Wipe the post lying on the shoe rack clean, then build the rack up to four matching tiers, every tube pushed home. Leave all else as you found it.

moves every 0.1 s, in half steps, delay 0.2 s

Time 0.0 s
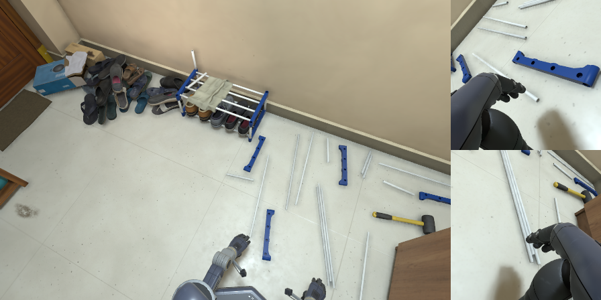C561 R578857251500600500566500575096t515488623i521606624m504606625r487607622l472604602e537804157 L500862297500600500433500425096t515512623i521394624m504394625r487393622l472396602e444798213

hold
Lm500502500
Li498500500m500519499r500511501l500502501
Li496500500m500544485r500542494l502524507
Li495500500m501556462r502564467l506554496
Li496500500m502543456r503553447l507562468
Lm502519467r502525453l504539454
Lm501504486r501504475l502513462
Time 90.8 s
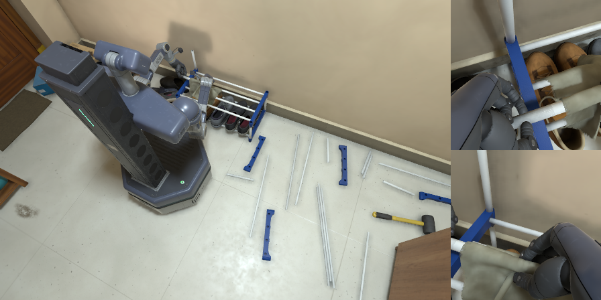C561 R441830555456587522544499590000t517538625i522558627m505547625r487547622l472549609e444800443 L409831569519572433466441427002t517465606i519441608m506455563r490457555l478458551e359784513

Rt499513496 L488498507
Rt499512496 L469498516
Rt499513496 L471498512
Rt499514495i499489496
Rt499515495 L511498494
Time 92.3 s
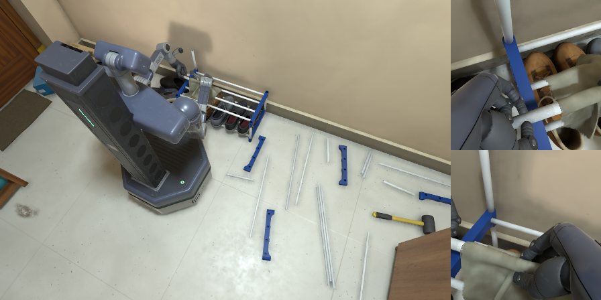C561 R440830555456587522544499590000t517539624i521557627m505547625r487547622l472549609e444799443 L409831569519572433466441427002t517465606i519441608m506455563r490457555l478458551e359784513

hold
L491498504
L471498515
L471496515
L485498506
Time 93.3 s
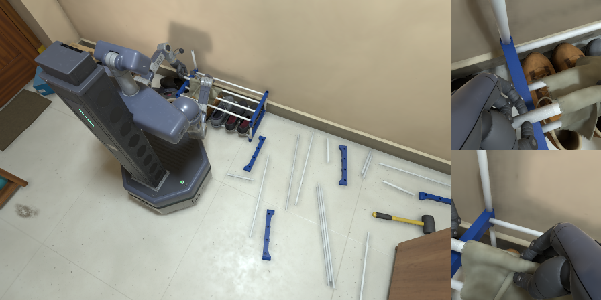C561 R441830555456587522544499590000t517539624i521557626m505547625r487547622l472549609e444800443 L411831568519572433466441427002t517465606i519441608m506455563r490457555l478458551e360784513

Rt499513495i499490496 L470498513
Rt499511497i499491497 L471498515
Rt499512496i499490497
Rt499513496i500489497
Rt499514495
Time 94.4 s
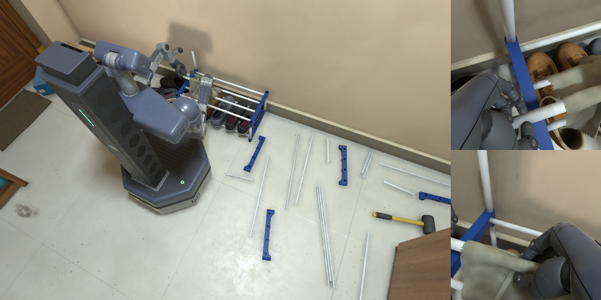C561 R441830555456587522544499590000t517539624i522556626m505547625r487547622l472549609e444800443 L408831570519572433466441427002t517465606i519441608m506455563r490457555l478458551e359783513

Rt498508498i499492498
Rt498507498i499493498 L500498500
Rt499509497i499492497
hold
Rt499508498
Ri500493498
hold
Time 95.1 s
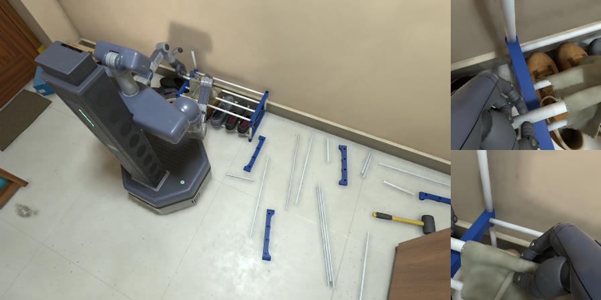C561 R441830555456587522544499590000t517538625i521557626m504547625r487547622l472549609e444800443 L408830570519572433466441427002t517465606i519441608m506455563r490457555l478458551e359783514

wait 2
Rt499510497i499492498
Rt499509497
hold
Rt499511497i499491497m500497499
Rt499509497i499492497m500498499 L503498498
Rt499510497i499491497 L517498490
Rt499509497i500492498 L532498483
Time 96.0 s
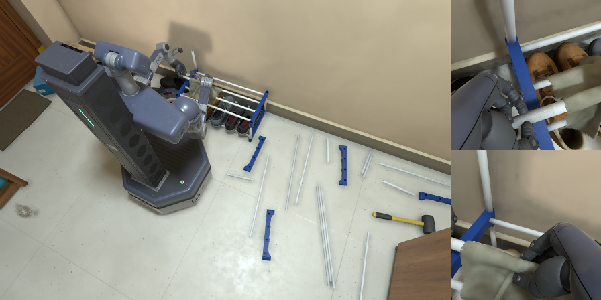C561 R441830555456587522544499590000t517538625i521557627m504547625r487547622l472549609e444800443 L408830570519572433466441427002t517465606i519441608m506455563r490457555l478458551e359783514

Rt499510497 L525500486
Rt499511497i500491497m500497499 L509498496
Rt499513496i499490497 L485498506
Rt500514495i499489496m500497498 L470496513
Rt499516495m500496498 L474498512500498500500
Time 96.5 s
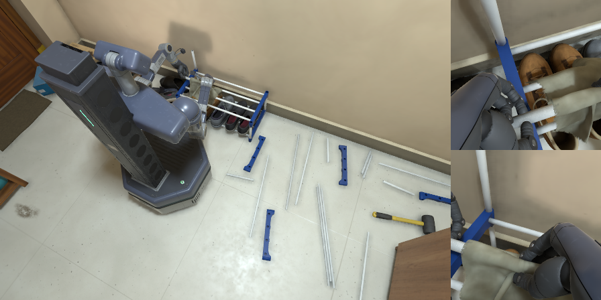C561 R441830555456587523544499590000t517538625i522557627m504547625r487547622l472549609e444800443 L412831568519572433466441427002t517465606i519441608m506455563r490457555l478458551e361784512

Ri498488496 L491498504
Rt499516495 L515498494
L531498484e506502498
Rt500514495 L525500486
Rt500516494i500487496 L506500495
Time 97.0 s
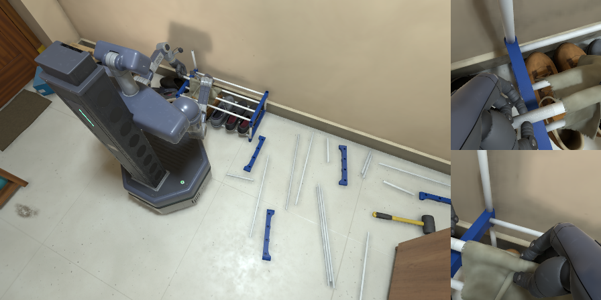C561 R441830555456587522544499590000t517539625i521558627m503547625r487547622l472549609e444800443 L409830569519572433466441427002t517465606i519441608m506455563r490457555l478458551e360784513

L485498506
L469496516
L472496513
L489498506
L511500494
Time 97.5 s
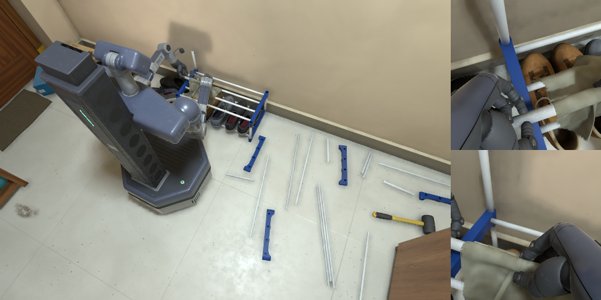C561 R440830555456587522543499590000t518539625i522558627m503546625r487547622l472549609e444799443 L410830569519572433466441427002t518465606i519441608m506455563r490457555l478458551e359784513

L528498487
L523498487
L508498497
L485498506
L468496514
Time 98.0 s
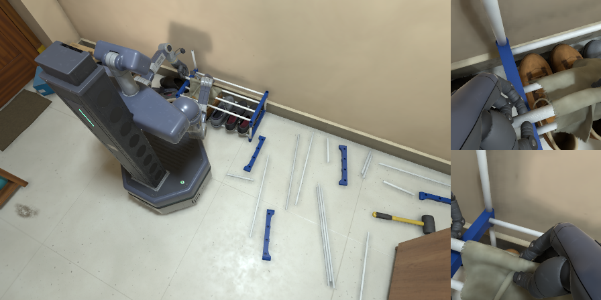C561 R441830555456587523544499590000t517539625i522558627m503546625r487547622l472549609e444800443 L412830568519572433466441427002t517465606i519441608m506455563r490457555l478458551e360784513

L472498513
L489498506
L511498494
L528498487
L523498487
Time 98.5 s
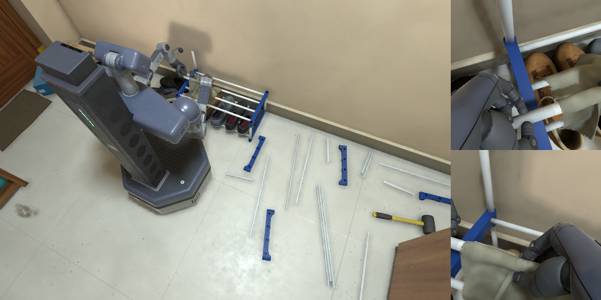C561 R440830555456587522544499590000t518539625i522558627m504546625r487547622l472549609e444799443 L409830569519572433466441427002t518465606i519441608m506455563r490457555l478458551e359783513

L506498495
L485498506
L469498516
L472498513
L489498506
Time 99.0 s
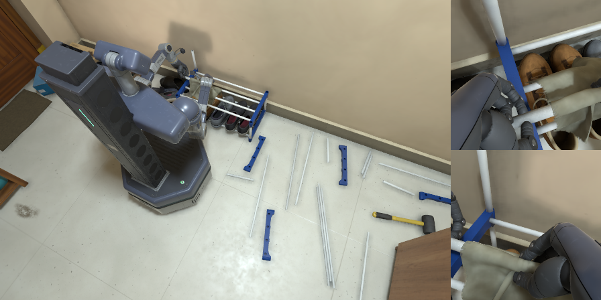C561 R440830555456587522544499590000t517539625i522558627m504546625r487547622l472549609e444800443 L411830568519572433466441427002t517465606i519441608m506455563r490457555l478458551e360784513

L511498494
L528498487
L523498487
L508498494
L485498506
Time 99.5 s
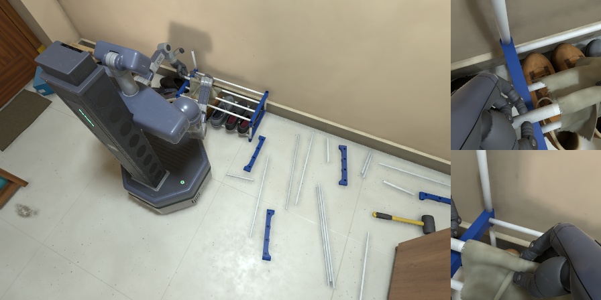C561 R441830555456587523544499590000t517539625i522558627m503546625r487547622l472549609e444800443 L411830568519572433466441427002t517465606i519441608m506455563r490457555l478458551e360784513

L469498516
L472498513
L489498506
L512498493
L529498485
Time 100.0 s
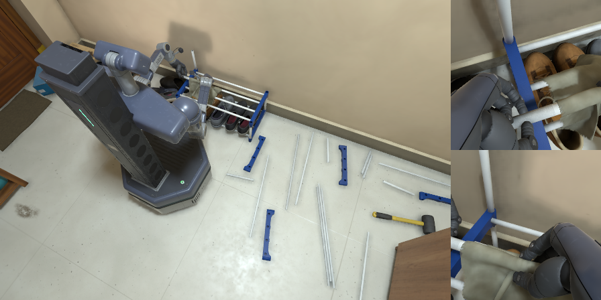C561 R440830555456587522544499590000t518539625i522558627m504546625r487547622l472549609e444799443 L409830569519572433466441427002t518465606i519441608m506455563r490457555l478458551e359783513

L523498487
L506498495
L483498508
Rt499513496i498488496 L468498517
Rt499512496i498489496m501497498 L472496513
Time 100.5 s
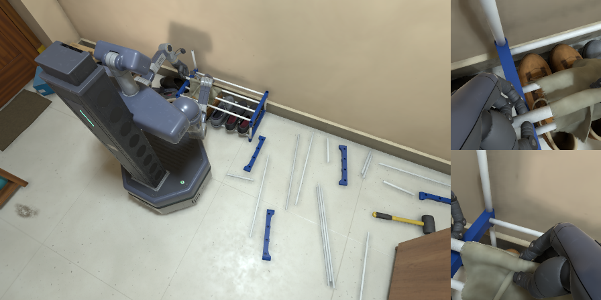C561 R441830555456587523544499590000t517539625i522558627m504546625r487547622l472549609e444800443 L412830568519572433466441427002t517465606i519441608m506455563r490457555l478458551e361784512

Rt499513496i498488496 L485496506
Rt499515495i499488496 L472498513
Rt499516494i499488496 L451496525
L437494530
L436494531
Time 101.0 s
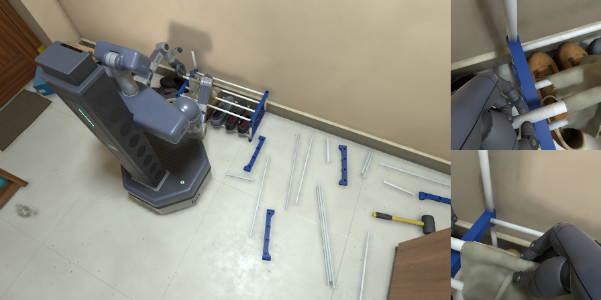C561 R440830555456587522544499590000t518539625i521557627m504546625r487547622l472549609e444799443 L406830571519572433466441427002t518465606i519441608m506455563r490457555l478458551e358783514

Rt498512496i500491497 L439492529
Rt498508498i500493498m500497499 L441492527
Rt498507498i500494498 L444492525
L451492522
L466492515
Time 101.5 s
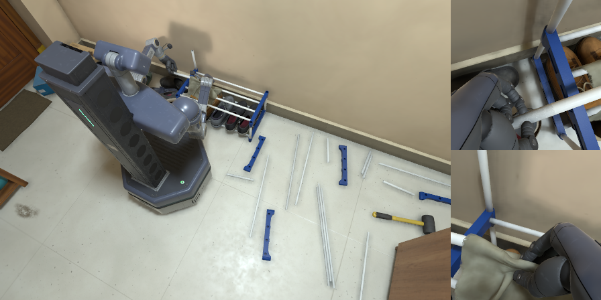C561 R441830555456587522544499590000t518540625i521554626m504547625r487547622l472549609e444800443 L389829579519572433466441427002t518465606i519441608m506455563r490457555l478458551e353778519

L482494509
L492496503
hold
hold
hold
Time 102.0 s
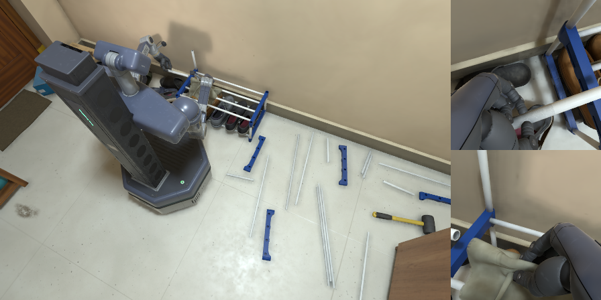C561 R441830555456587522544499590000t518540625i521554626m504547626r487547622l472549609e444800443 L381828583519572433466441427002t518465606i519441608m506455563r490457555l478458551e350773522

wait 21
Rm500498499
Rt498502499i500498499m500503500r499505501l499504501
Rt497491500i500509500m500512501r499516501l498514501
Rt497481499i500516500m500521500r500525500l499521501
Rt498480500i500519500m501522500r500519500l501519500
Ri500513499m501515499r501509499l501512499
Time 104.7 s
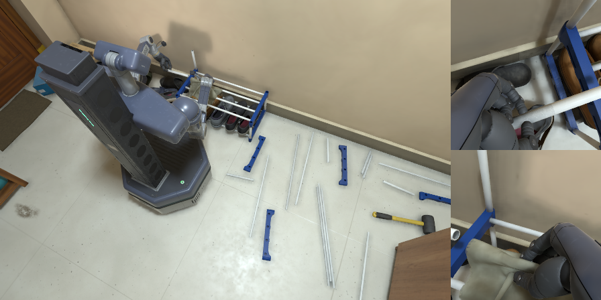C561 R441830555456587522544499590004t516537625i521557626m504554626r487556623l471557610e444800443 L381828583519572433466441427002t518465606i519441608m506455563r490457555l478458551e350773522

Rm500509499r501506499l501508499
hold
Rr500504500
Rl500502500
Lt504482490i504518486
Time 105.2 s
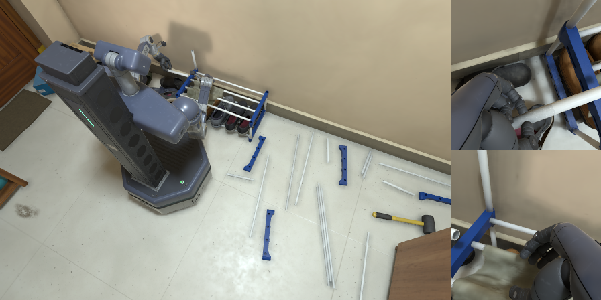C561 R441830555456587522544499590040t515519625i521574625m504574625r488574621l472576610e444800443 L381828583519572433466441427002t518465606i519441608m506455563r490457555l478458551e350773522

R502492499
R503484498
R506474495
R508464494
R512454493
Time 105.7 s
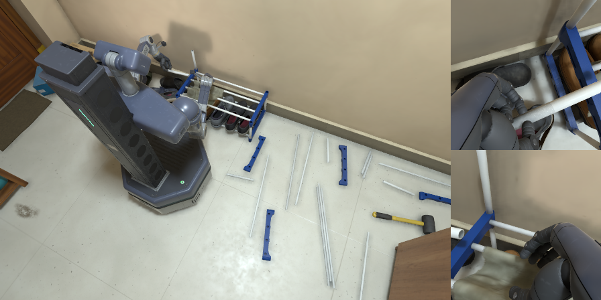C561 R441828555456587522544499590040t515519625i521574625m504575625r487575622l472577610e444799443 L381828583519572433466441427002t519465606i518441607m506455563r490457555l478458551e350773522

R517448492
R518446491
R519444488
R517454490
R512466493
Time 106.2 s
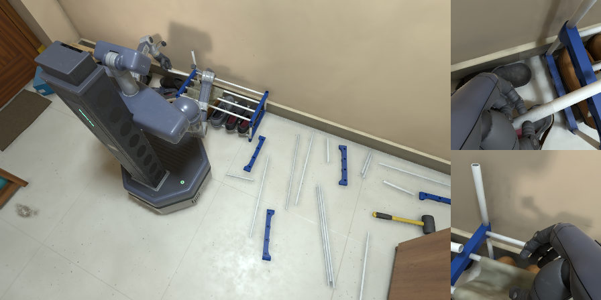C561 R445815553456587523544499590040t515519625i521574625m504575625r487575622l472577610e445799444 L381828583519572433466441427002t519465606i518441607m506455563r490457555l478458551e350773522

R506482495
R502492499
R500498500
hold
hold
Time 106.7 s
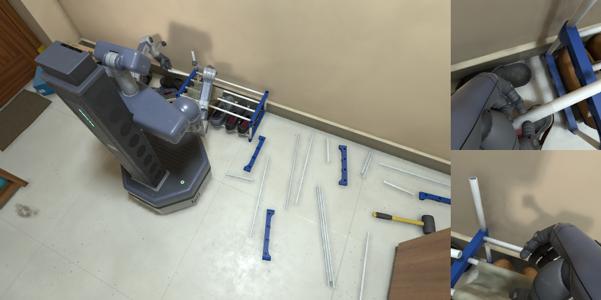C561 R447809552456587523544499590040t515519625i521574625m504575625r487575622l472577610e446798446 L381828583519572433466441427002t519465606i518441607m506455563r490457555l478458551e350773522

Lt502483491
Ri499501501
Rt500495501i499508502m500492497r500497499l500499500
Rt500484501i497518501m501476482r501482490l502488497
Rt500474500i495525499m502472465r502468471l505472486
Rt500474497i495522497m502479458r502469454l507463465
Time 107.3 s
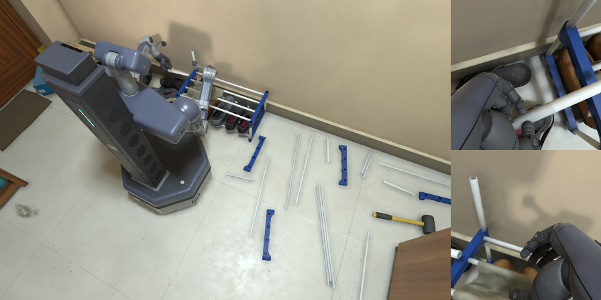C561 R447809551456587522544499590043t515517625i520579627m504570623r487573621l472577610e446798446 L381828583519572433466441427002t519465606i518441607m506455563r490457555l478458551e350773522

Ri497514497m501491471r502483459l504475457
Ri499506498m501498484l501491467
Rm500499493l500499485
Rr500501495l501500494
R499498498502500499500t500510501i499495501m500500498r500501496 L503494498
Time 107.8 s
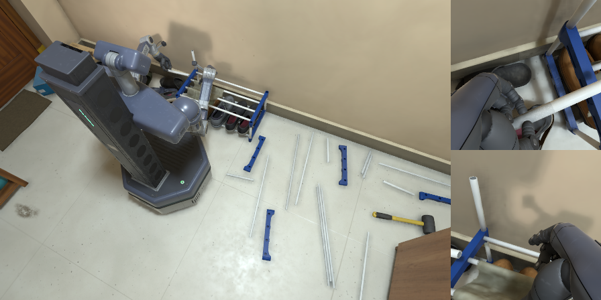C561 R447809551456587522544499590070t515489623i515605624m506544577r490539571l478539564e446798446 L381828583519572433466441427002t519465606i518441607m506455563r490457555l478458551e350773522

R494496495502500493500t501516501i500488501 L510486493506498501500
R488492491503502488500t501517496i500488501 L521474484510498503500e494534472
R482488486506504481500t500514489 L535462471515496504500e494546462
R477486483506506475500t501513483i500493490 L551456454516498501500
R471488482508506471500t501510487i500491486 L560456437513502498500
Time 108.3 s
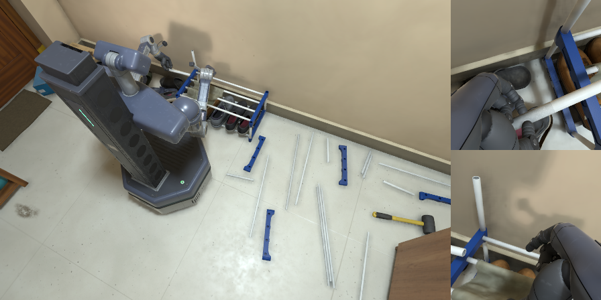C561 R446808550462589525545494589047t515505622i515591626m506544574r490540567l479539560e445799445 L384824581519576437468444423002t519465606i518441607m506455563r490457555l478458551e349778519

R471486482507506470500t501512492i501490483 L562462430511504494500
R470486480507506470500t500503497i501490489 L557468427507506492500
R470486480509506468500t500506499i501490495 L548472434504506495500
R473488481509504468500t500502499i500500501r500500499l500501499 L534480452502504496500
R473488481507504470500t500499500i500499500 L520488470500504497500
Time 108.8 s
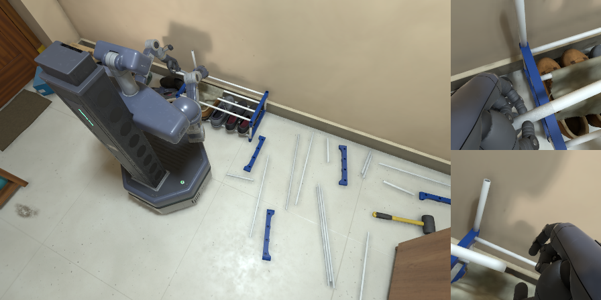C561 R439805546490594533545475586025t517520606i516576608m506544574r490540566l479539560e442801438 L400814564521582446465455418002t519465606i518441607m506455563r490457555l478458551e351791506

R472488483507506472500t500501500i500498499
R476488485506506475500t500498500i501497498 L502498496
R483492488506504481500t500501500i501496499m500500499r500500499 L502498499499500498500
R488496491504502489500i500499500m500500501r500500501 Lt501483491
Rt500503500i500497500m500500499r500500499 L500498500
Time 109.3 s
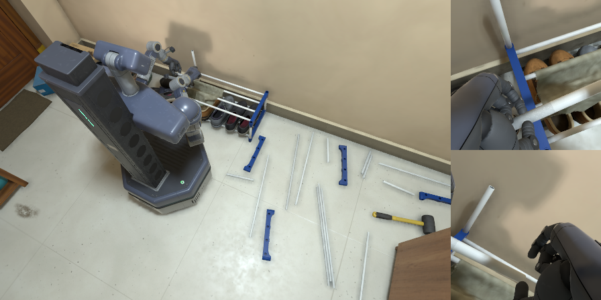C561 R433801541516591539540458581022t517521606i517572607m506544574r490540566l479539559e440802435 L404812558521582446463456419002t519465606i518441607m506455563r490457555l478458551e353793502

R499498498t500500501i500500501m500500501r500500501
Rt500503499i500497499m500500499r500500499
Rt500501500i500501500m500500501r500500501
R501502502
R505510506499498498500
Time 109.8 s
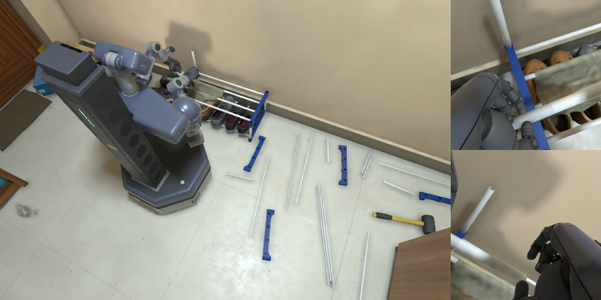C561 R432801541519590540539456580018t517523606i517569607m506544574r490540566l479540559e440802434 L404812558521581446462455419002t518465606i518441607m506455563r490457555l478458551e353793502

R510518513499496498500
R513528518498494501500
R514534519
R510534517500498500500
R508528514500498500500
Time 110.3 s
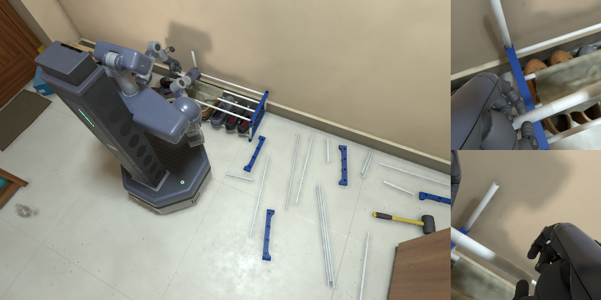C561 R434806544518590539537457582018t516524606i517570607m506544575r490540566l479540559e441802434 L404812558521581446462456419002t518465606i518441607m506455563r490457555l478458551e353793502

R506518508
R504510505
hold
R500500500
Rt501502500i500498500
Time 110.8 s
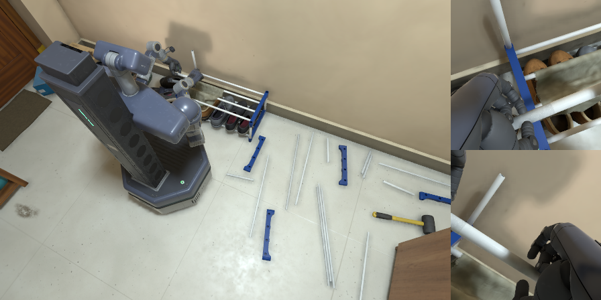C561 R436812547518590539536457583018t516524606i517570607m506544575r490540566l479540559e441803434 L404812558521581446462456419002t518465606i518441607m506455563r490457555l478458551e353793502

Rt501505500i500495500
hold
Ri500495500
Ri500495500
Rt500501500i501495500
Rt500502500i501495500
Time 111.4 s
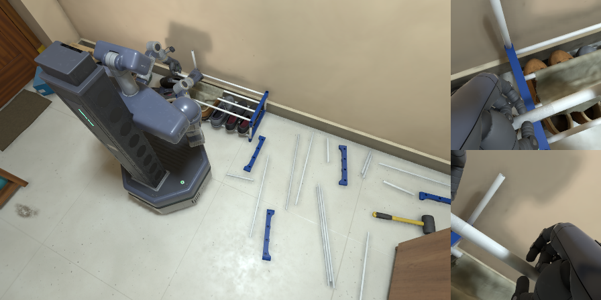C561 R436812547518590539536457583011t517529606i517565608m506544575r490540566l479540559e441803434 L404812558521581446462456419002t518465606i518441607m506455563r490457555l478458551e353793502

Rt500503500i501495500
Rt500504500i500495500
Rt500504500i500495500
Rt501504497i501495497m500500499r500500499
Rt502512493i503488492m500500497r500500497l500500498
Rt502519488i504482487
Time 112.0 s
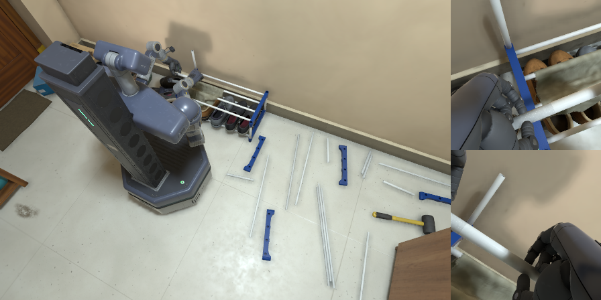C561 R436812547518590539536457583005t517532607i518559609m506543575r490540566l479540559e441803434 L404812558521581446462456419002t518465606i518441607m506455563r490457555l478458551e353793502

Rt502518490m500500497r500500497l500500497
Rt502519490i502481488m500500497r500500497
Rm500500497r500500497l501501498
Rm500500497r500500497l501501498
Rm500500497r500500497l501501498 Lt501485492i504516488
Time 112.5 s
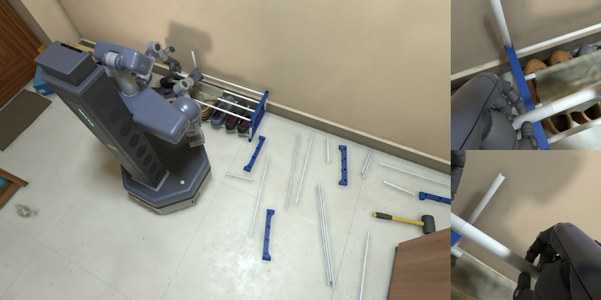C561 R436812547518590539536457583002t518534605i519557607m506544570r490540562l479540556e441803434 L404812558521581446462456419002t518465606i518441607m506455563r490457555l478458551e353793502

Lt500494498i501508496
Rm500500497r500501497l500500498 Lt500501500i500499500
Lt500502500i500498500
Rm500500497l499500498 Lt501503500i500497500
Lt500504501i499496499
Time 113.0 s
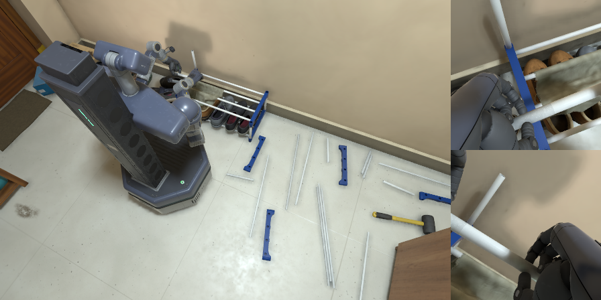C561 R436812547518590539536457583002t518534606i519557607m506544566r491540558l479541553e441803434 L404812558521581446462456419004t518467607i518440608m506455563r490457555l478458551e353793502

Rm500501498r499501499l500501499 Lt499511500i498489500m500501504r500502504l500501503
Lt498511501i498488500m500502507
Lt499509501m500502508r500502507l501502506
Rr500502499 Lt499504499m500500506r500500504l500501504
Lm500499505r500500503l500500503
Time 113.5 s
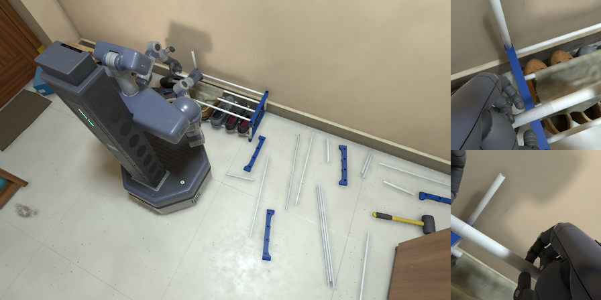C561 R436812547518590539536457583002t518534606i518557607m506545563r490541556l478542551e441803434 L404812558521581446462456419021t517478607i517428607m506457568r490459559l478459553e353793502

Lr500500502l500500502
Lr500500502
L497496502r500500502
L490494507r500500502l501500501
L479486516
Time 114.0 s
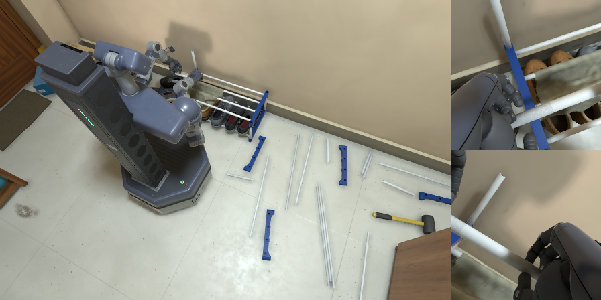C561 R436812547518590539536457583002t518534606i518557607m506545563r490543556l478542551e441803434 L404812558521581446462456419024t516480606i516426607m506456574r490459564l478460558e353793502

L471478525r500501501
L464468532r500501501l500501501
L461460537
L468464534
L478474524
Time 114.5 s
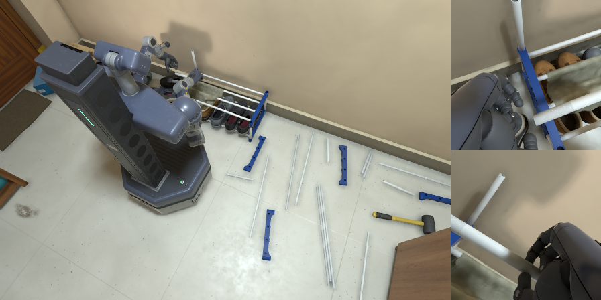C561 R436812547518590539536457583002t518534606i518557607m506545563r490543556l478542551e441803434 L397807565521581446462455419024t516480606i516426607m506456574r490460566l478461559e351790507

L488486511
hold
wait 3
Lt500500501i500499501
Lt501503507i500494509m499500508r500501503
Lt502512515i501483516m499495527r500502517l502503509
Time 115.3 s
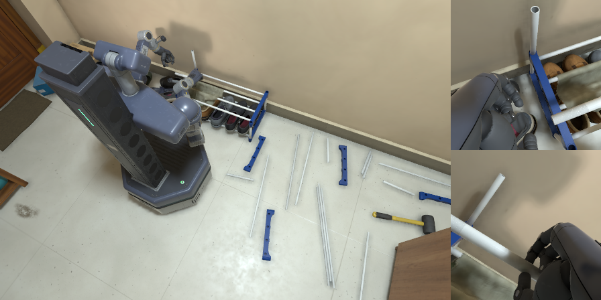C561 R436812547518590539536457583002t518534606i518557607m506545563r490543556l478542551e441803434 L392802569521581446462456419024t516480606i516426607m506456574r490460566l478461560e350785512

Lt500523516i502474515m498462547r498482545l500494534
Lt498527510i504479508m499440542r497443552l496465548
Lt500520503i502490501m500444524r498438538l490437534
Lt499510500i502498500m499473505r499450511l492445512
Lt499504499m499488499l498469496
